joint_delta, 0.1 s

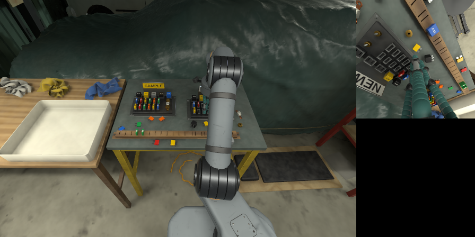R joints -25 32 45 75 -19 69 60, 651 15 101, 2 0 -100, -100 -8 -2, 15. Torso joints 784. Base. Head 0 49. Camera 17 169 756, 66 0 -75, 0 -100 0

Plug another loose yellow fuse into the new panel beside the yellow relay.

R483529525537513449546529 B500500500
